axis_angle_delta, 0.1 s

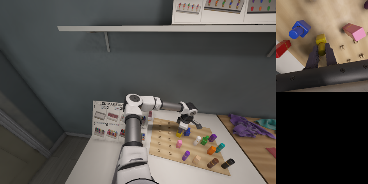R 690 -266 82, 0 0 -100, -90 44 0, 17. Base. Camera 258 9 713, 82 8 -57, 10 -99 0

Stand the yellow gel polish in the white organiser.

position: 0.0 0.0 0.5; gripper: 0.0
base: 0.0 0.0 0.0
